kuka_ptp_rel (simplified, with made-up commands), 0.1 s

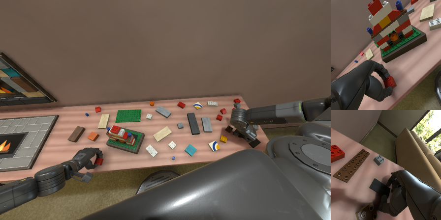R joints 66 84 -120 107 -130 75 -15, 177 -547 0, 0 0 -100, -52 -86 0, 15, tips 17 26 107, 17 68 107, 6 44 68, -9 40 60, -20 39 55. L joints 70 70 -122 123 3 -35 78, 312 251 26, 0 0 -100, -90 43 0, 26, tips 15 -25 124, 24 -67 125, 6 -66 125, -10 -43 56, -22 -41 51. Torso joints 382. Base. Head -20 54. Camera 59 -26 664, 55 -20 -81, -34 -94 0

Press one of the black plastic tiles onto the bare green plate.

R: PTP_REL {A1 0.24, A2 0.51, A3 0.24, A4 0.48, A5 0.00, A6 0.42, A7 -0.33}
R: GRIP(0.5)
L: GRIP(11.3)
